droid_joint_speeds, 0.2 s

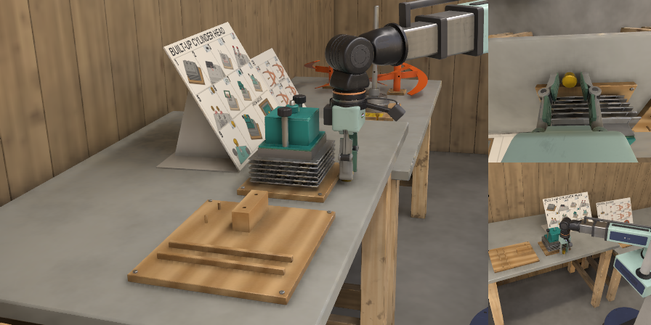R joints -46 86 64 64 0 -86 45, 460 418 13, 0 0 -100, -1 100 0, 38. Torso joints 604. Base. Camera 209 1633 446, 34 -88 -32, -94 -35 -4

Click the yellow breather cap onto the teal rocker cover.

[0.00, -0.01, 0.001, 0.001, 0.00, 0.01, 0.00, 0.59, 0.000, 0.000, 0.000, 0.00]
